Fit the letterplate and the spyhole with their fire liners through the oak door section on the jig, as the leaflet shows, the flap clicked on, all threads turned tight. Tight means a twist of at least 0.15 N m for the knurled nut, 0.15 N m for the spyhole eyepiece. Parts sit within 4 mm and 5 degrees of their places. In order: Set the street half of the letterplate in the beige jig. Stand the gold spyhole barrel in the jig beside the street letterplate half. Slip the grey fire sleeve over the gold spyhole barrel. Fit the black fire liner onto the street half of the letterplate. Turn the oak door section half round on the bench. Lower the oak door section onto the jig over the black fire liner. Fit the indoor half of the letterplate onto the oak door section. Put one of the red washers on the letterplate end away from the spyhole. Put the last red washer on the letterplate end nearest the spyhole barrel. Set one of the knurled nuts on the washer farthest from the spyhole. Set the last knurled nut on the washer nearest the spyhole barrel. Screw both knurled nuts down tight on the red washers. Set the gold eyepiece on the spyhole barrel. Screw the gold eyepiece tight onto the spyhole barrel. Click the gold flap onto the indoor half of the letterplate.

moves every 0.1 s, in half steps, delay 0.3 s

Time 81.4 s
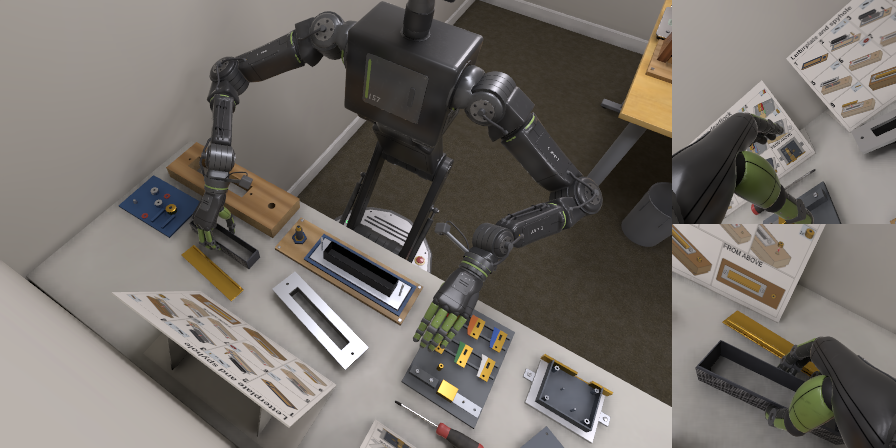C555 R433740403521597485443500418042t515518624i523574626m507575625r490540563l479539557e432689507 L558712334469587461553550569096t515512623i521394624m504394625r487393622l472396602e652694406

R502462504m500491498r500500497l500500498
R501466502r500501497l500500498
hold
R501496502r500501498l500501498
hold
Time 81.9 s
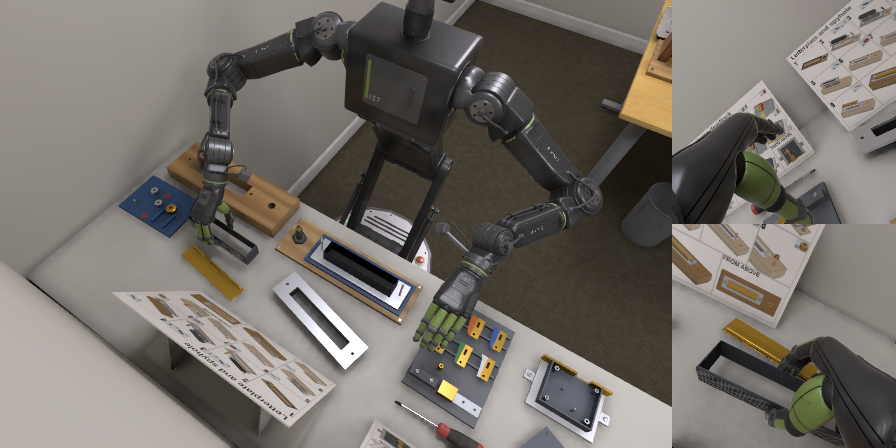C555 R433733403521597485443500418041t515518624i523574625m506574625r490540560l479540554e430686507 L558712334469587461553550569096t515512623i521394624m504394625r487393622l472396602e652694406

hold
R513480495500498500500r499501499l500501499
R531462485500496500500
R555452471500494500500
R574450460500490500500r500501499
R584448456500488500500
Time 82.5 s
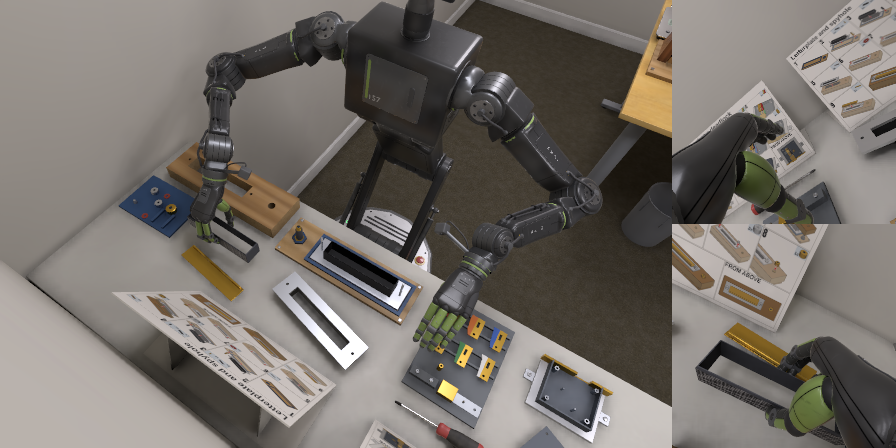C555 R435730402521597485444500417041t515518624i523574625m506574625r490542557l478541551e430685507 L558712334469587460553550569096t515512623i521394624m504394625r487393622l472396602e652694406

R587448455500488500500
R588450452500488500500e513492423
R589456454500490500500e519490421
R591462453500488500500e526494417
R593468452500488500500e532496417
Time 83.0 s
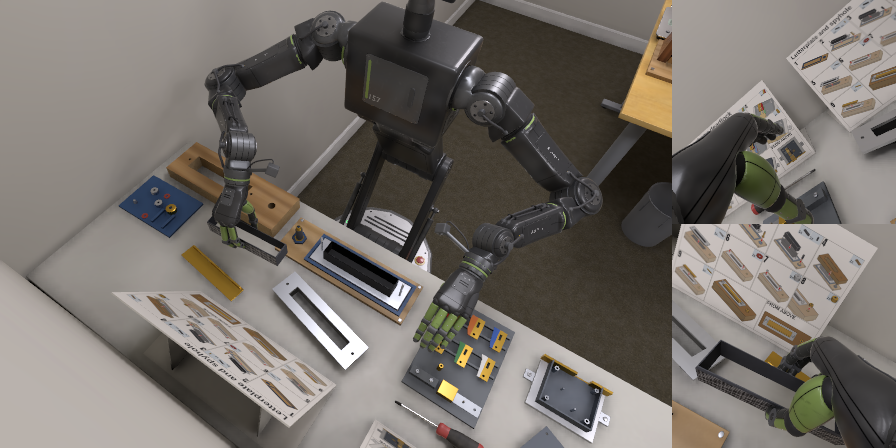C555 R456717391523597488452500412041t515518624i523574625m506574625r490543556l478541551e432685492 L558712334469587461553550569096t515512623i521394624m504394625r487393622l472396602e652694406

R592476451498488501500e538496419
R594482450498488501500e545496421
R595492452500488500500e551498425
R595498452498488501500e556496427
R593502452498488501500
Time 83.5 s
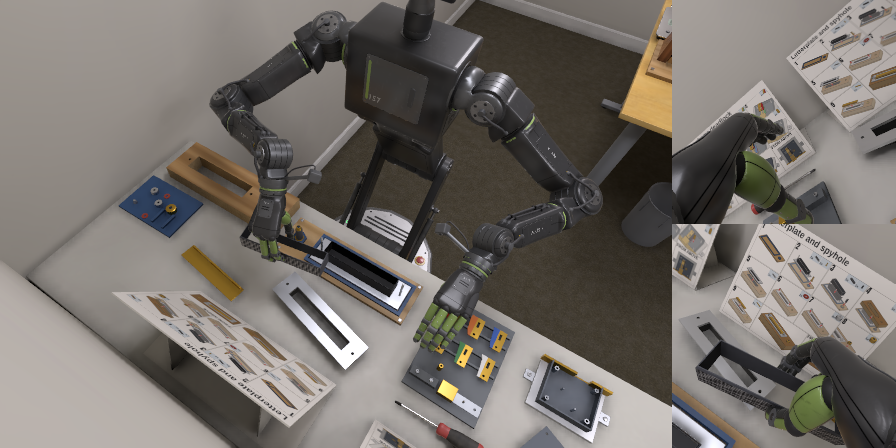C555 R481709377524597490462500408041t515518624i523574625m506574625r490543556l478541551e439684470 L558712334469587461553550569096t515512623i521394624m504394625r487393622l472396602e652694406

R587502455500488500500
R568500465498490501500
R549500477498494501500
R524500490
R506498500
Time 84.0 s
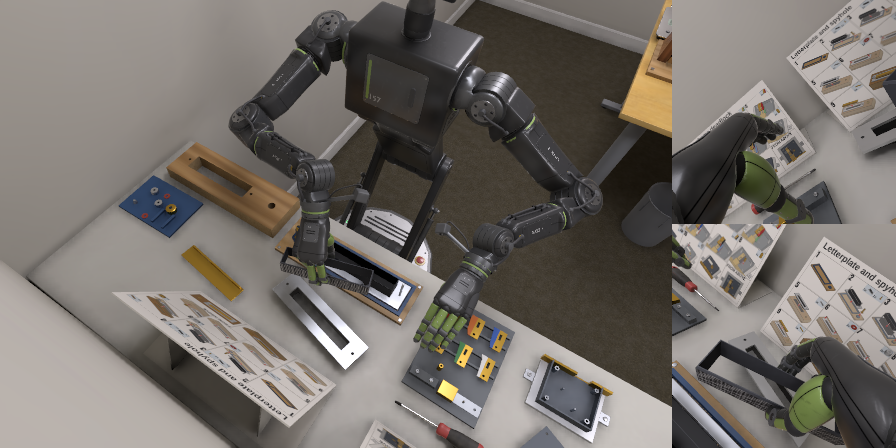C555 R506709364524597494473501404041t515518624i523574625m506574625r490543556l478541551e454683451 L558712334469587461553550569096t515512623i521394624m504394625r487393622l472396602e652694406

hold
hold
hold
hold
B498503497
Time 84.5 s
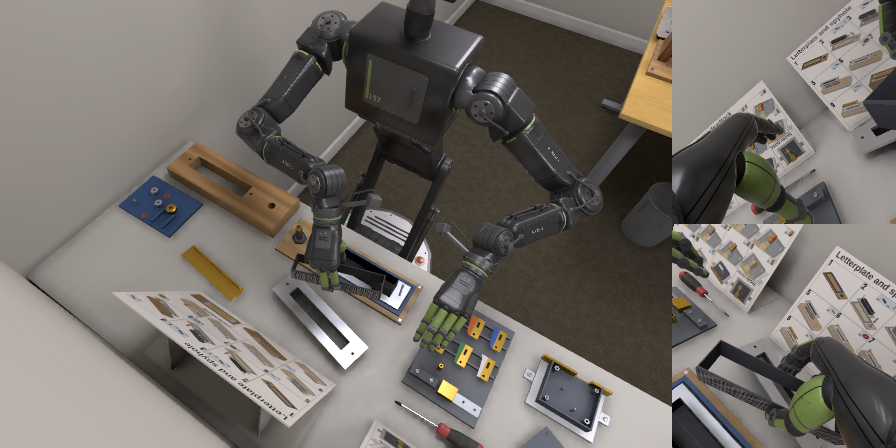C555 R511710361524597494474500403041t515518624i523574625m506574625r490543556l478541551e459683447 L558712334469587461553550569096t515512623i521394624m504394625r487393622l472396602e652694406

B492510488
B483521475
B474532464
B468540455
B464545449
B463547446
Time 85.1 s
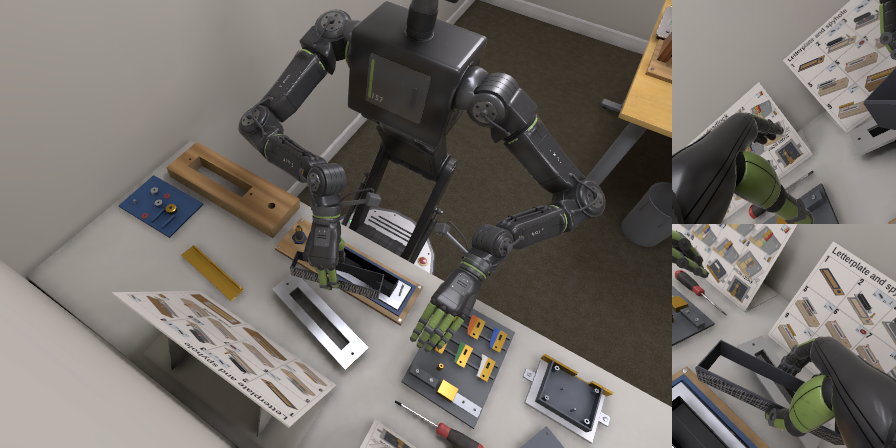C555 R511710365525597492469500405041t515518624i523574625m506574625r490543556l478541551e467683455 L556712335468587462557550566096t515512623i521394624m504394625r487393622l472396602e657693401

B464546447
B467543452
B473536460
B480526470
B488515482
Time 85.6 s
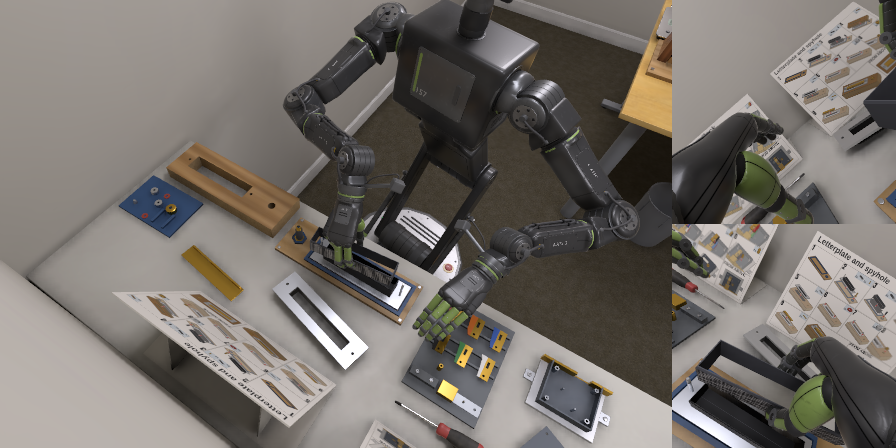C555 R520710376522597488453500412041t515518624i523574625m506574625r490543556l478541551e489683471 L560712338461587468567550555096t515512623i521394624m504394625r487393622l472396602e667694388

hold
hold
hold
hold
hold
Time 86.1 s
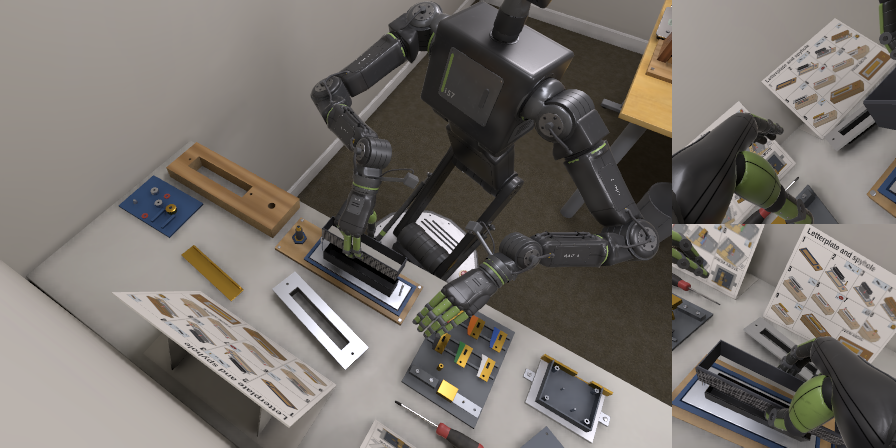C555 R525710381521597486445500417041t515518624i523574625m506574625r490543556l478541551e503683479 L562711340458587472572550548096t515512623i521394624m504394625r487393622l472396602e672694378

hold
hold
hold
hold
hold
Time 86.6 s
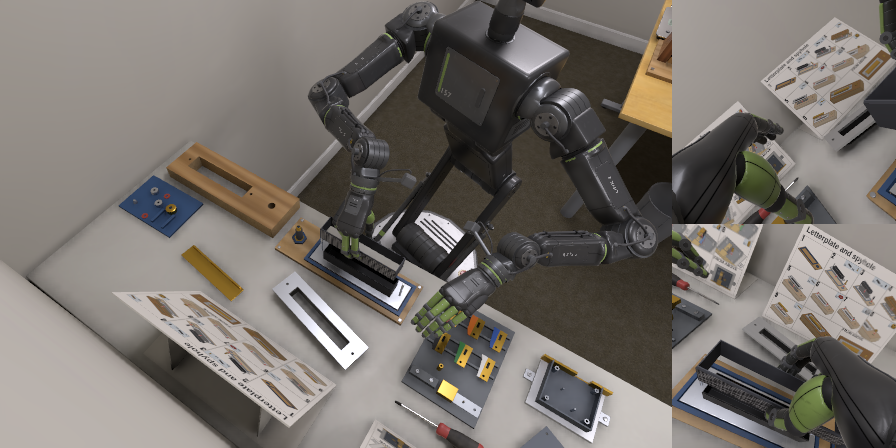C555 R525710381521597486445500417041t515518624i523574625m506574625r490543556l478541551e503683479 L561712340458587472572550548096t515512623i521394624m504394625r487393622l472396602e673694379

R503500503
R503504503501500502500
R503524503
R501544502501500502500
R501544502
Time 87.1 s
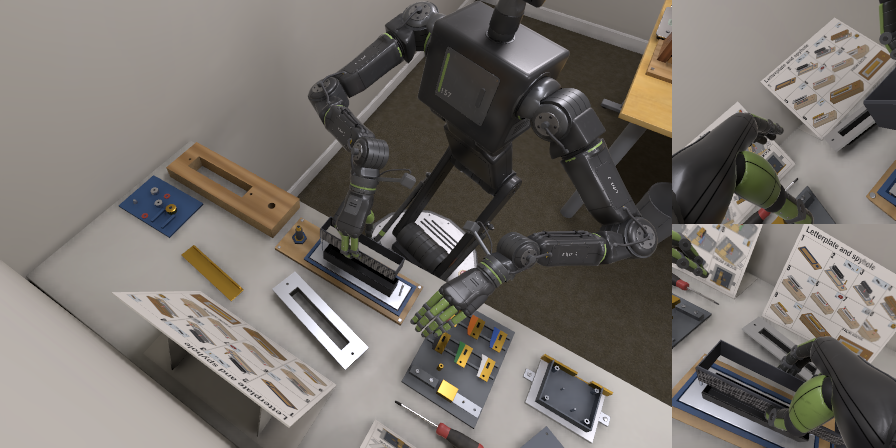C555 R525710381521597486445500417041t515518624i523574625m506574625r490543556l478541551e503683479 L561712340459587472572550548096t515512623i521394624m504394625r487393622l472396602e673694379

R502532504
R502516504498500501500
hold
hold
hold
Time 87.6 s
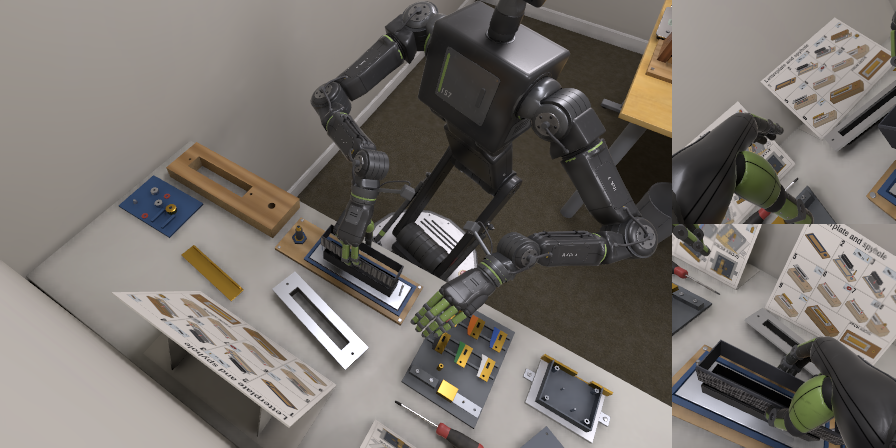C555 R525720381520597487445500417041t515518624i523574625m506574625r490543556l478541551e505688480 L561712340459587472572550548096t515512623i521394624m504394625r487393622l472396602e673694379

hold
R500510500499498498500
R502522499
R503524501499498498500
R503518501
R502522504
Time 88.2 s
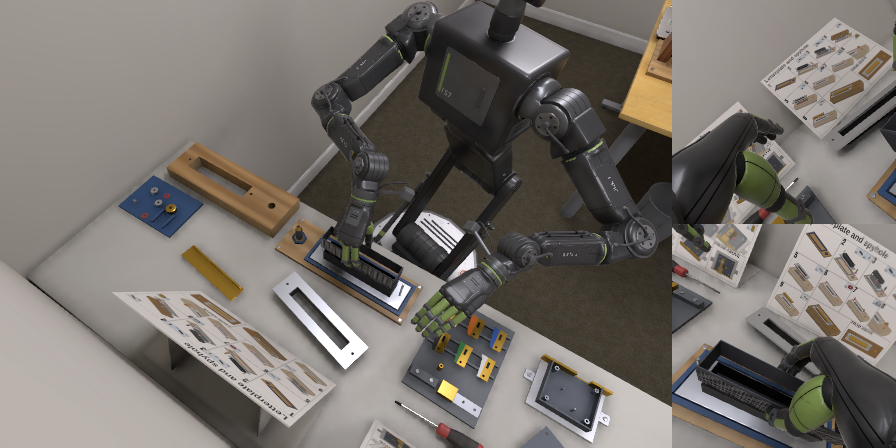C555 R525721380520597486445500416041t515518624i523574625m506574625r490543556l478541551e505688480 L561712340458587472572550548096t515512623i521394624m504394625r487393622l472396602e673694379

R502528504
R501532502
R501534502
R502528504
R502520504
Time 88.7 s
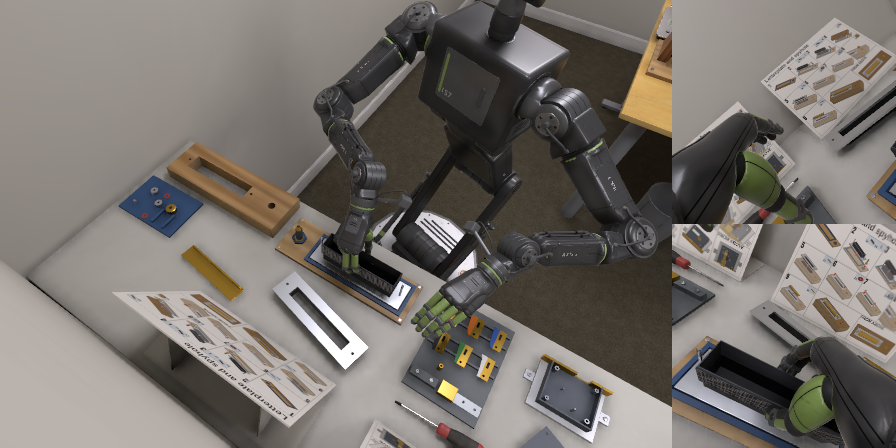C555 R525728380521597486446500416041t515518624i523574625m506574625r490543556l478541551e506692481 L561712340458587472572550548096t515512623i521394624m504394625r487393622l472396602e673694379

R501510502
hold
hold
hold
Rt501509499i500496500m500496499
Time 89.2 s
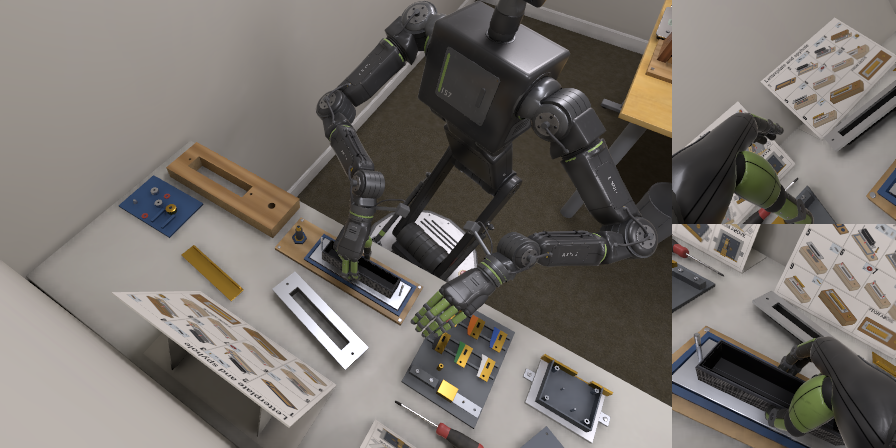C555 R526735380521597486446500416041t515517624i523573625m506574625r490543556l478541551e508695482 L561712340458587472572550548096t515512623i521394624m504394625r487393622l472396602e672694379

Rt500501500i500501500m500500501
Rt500498500i500502500m500502500
Rt500496500i500504500m500504500
Rt500491500i500510500m500511500r500499502l500499501
Rm500510500r500497503l501497503
Rt500496500m500506500r500498506l501498505
Rr500499504l500499503
R500486504r500500503l500500502e494488496
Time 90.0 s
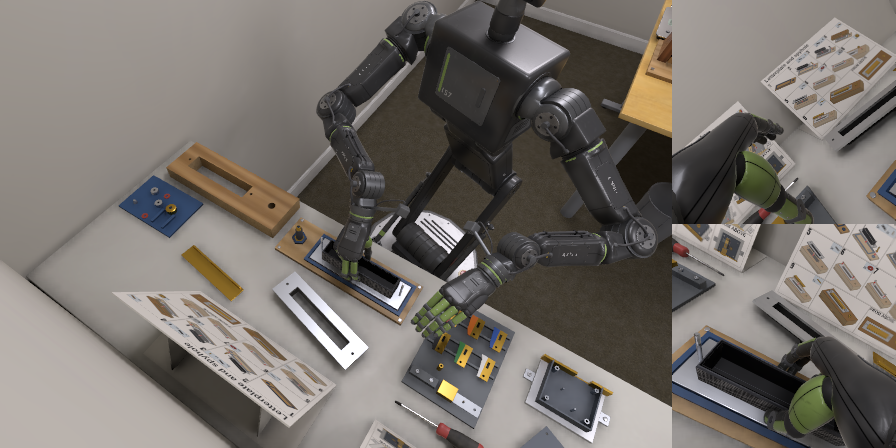C555 R526736380521597486446500416052t515512625i523579625m506579625r490542556l478541551e508695482 L561712340458587472572550548096t515512623i521394624m504394625r487393622l472396602e672694379

R500466504r500500502l500500502
R493448514497502503500r500500502
R482442534495504509500r500500502l501500502
R467450555492508516500r500500502
R457468574488510522500r500500502l500500502
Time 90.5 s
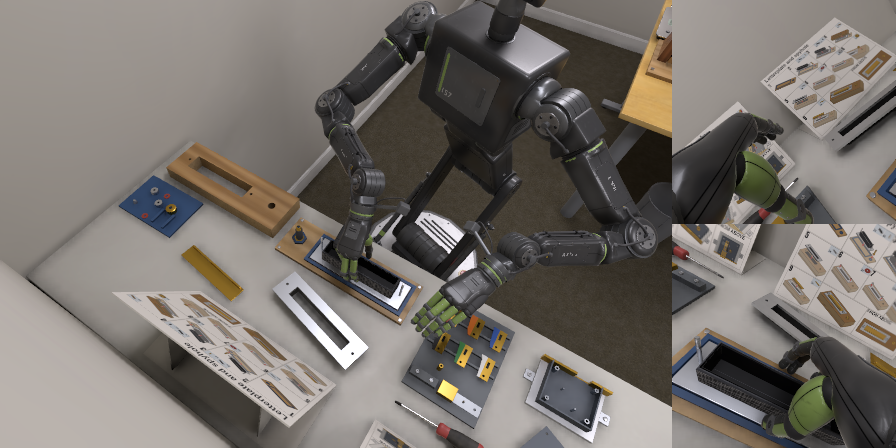C555 R526733380521597486446500416062t515508625i523585625m506585625r490540562l478539556e507693481 L561712340458587472572550548096t515512623i521394624m504394625r487393622l472396602e673694379

R453484585487510525500
R449490586487510525500l500500501e471504586
R449492584488510524500e475500584
R449494584491510521500e481498584
R449498584496510517500
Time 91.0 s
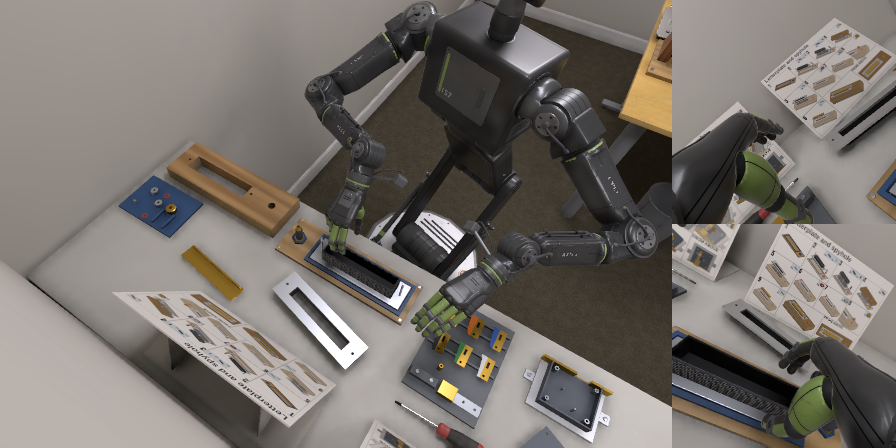C555 R516722395503597477441483421062t515508625i523585625m506585625r490540565l478539559e499693496 L561712340458587472572550548096t515512623i521394624m504394625r487393622l472396602e673694379

R449500584497508514500
R446504583499508509500
R446506583502510506500e494480585
R447508581504510505500e496474580
R448508578504508505500e502472577
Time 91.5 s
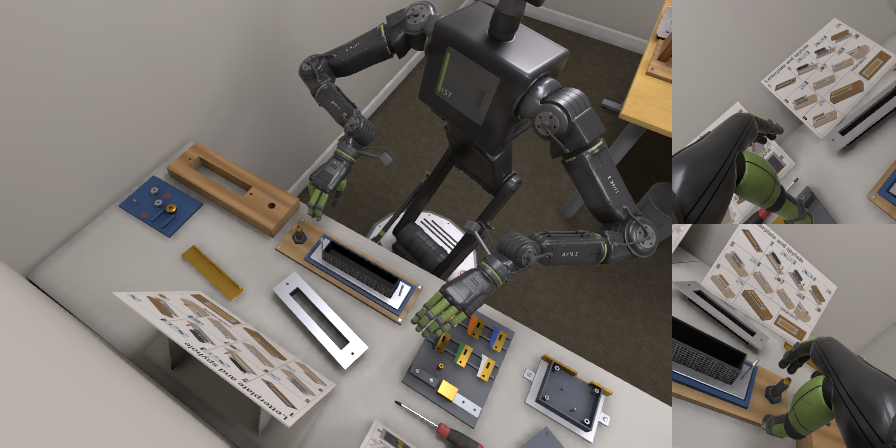C555 R501721417483594470439466428062t515508625i523585625m506585625r490540566l479539559e494692520 L561712340458587472572550548096t515512623i521394624m504394625r487393622l472396602e673694379

R457506568503506503500
R468504553503506501500
R481504532
R492500512
R499498503
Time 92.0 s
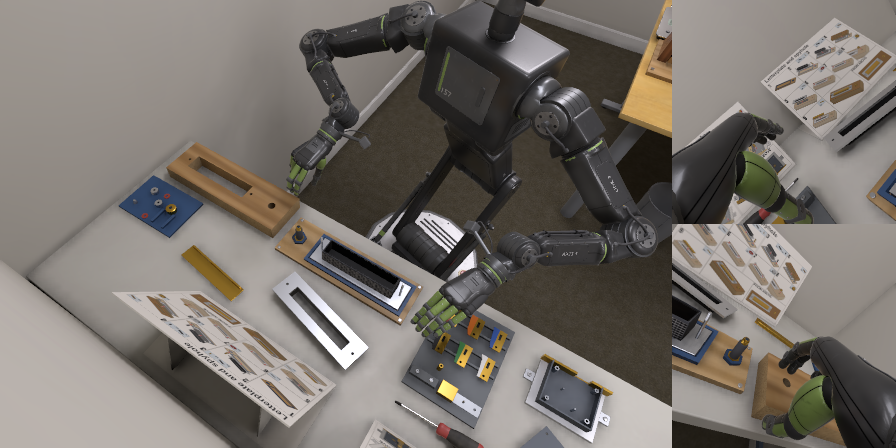C555 R486723439476594475435465432062t515508625i523585625m506585625r490540566l479539559e494685544 L561712340458587472572550548096t515512623i521394624m504394625r487393622l472396602e673694379

hold
hold
B502497504
B507488514
B514475528
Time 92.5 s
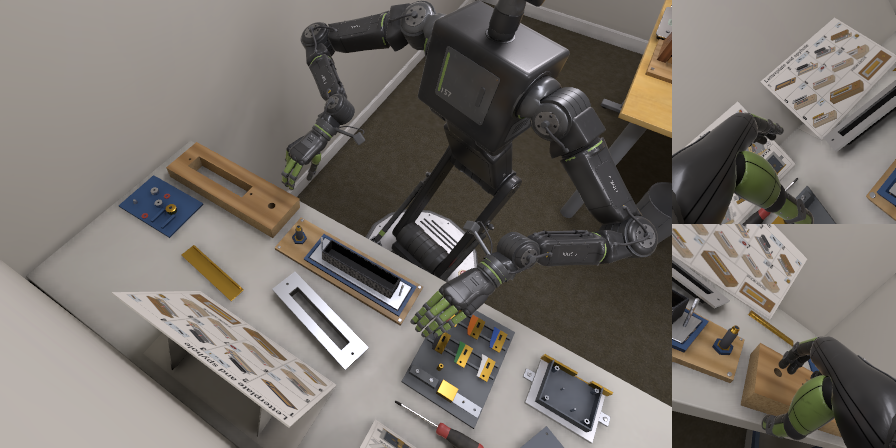C555 R484724442476594475434465433062t515508625i523585625m506585625r490540566l479539559e495684546 L561712340459587472572550548096t515512623i521394624m504394625r487393622l472396602e672694379

B522463541
B527455550
B530451556
R497500499502500499500 B531450557
B529454552
